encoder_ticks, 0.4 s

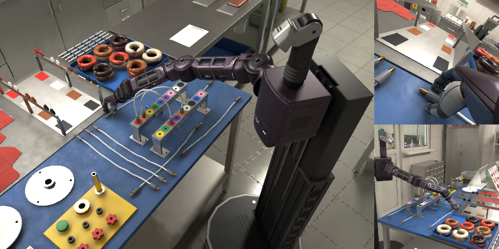R joints 66 45 -87 40 56 -38 75, 627 -462 13, 20 13 -97, 58 -82 0, 28, tips 13 19 104, 20 60 105, 5 59 104, -9 34 56, -18 33 50. Torso joints 747. Base. Camera 552 659 1077, -17 -66 -73, -97 25 0
2796,2561,1058,2505,2691,1618,2906,28,13,19,104,20,60,105,5,59,104,-9,34,56,-18,33,50,747,0,0,2048

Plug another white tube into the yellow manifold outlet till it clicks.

2794,2559,1059,2501,2695,1619,2902,15,13,26,104,20,53,105,6,54,105,-9,34,56,-18,33,49,747,0,0,2048
